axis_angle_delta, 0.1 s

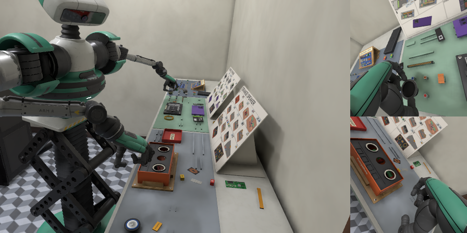R 406 -205 930, 0 0 -100, 76 65 0, 30, tips 16 16 107, 16 78 107, 6 43 74, -10 40 66, -21 39 59. L 143 845 868, 0 0 -100, -72 -69 0, 25, tips 16 -19 107, 16 -74 108, 7 -44 63, -10 -41 57, -21 -41 52. Base. Camera 704 -752 1347, -28 88 -37, 94 33 5

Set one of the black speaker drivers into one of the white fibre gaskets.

right position: 0.0 -0.1 0.0; gripper: 2.9; thumb: 0.0 0.0 0.0; index: 0.0 0.0 0.0; middle: 0.0 0.0 0.0; ring: 0.0 0.0 -0.1; little: 0.1 0.0 -0.1
left position: 1.9 -4.6 0.6; rotation: 0.07 0.05 -1.00 6.0; gripper: 1.0; thumb: 0.0 -0.6 -0.2; index: 0.1 0.6 -0.2; middle: 0.0 -0.1 -0.1; ring: 0.0 -0.1 -0.1; little: 0.0 0.0 0.0
base: 0.0 0.0 0.0
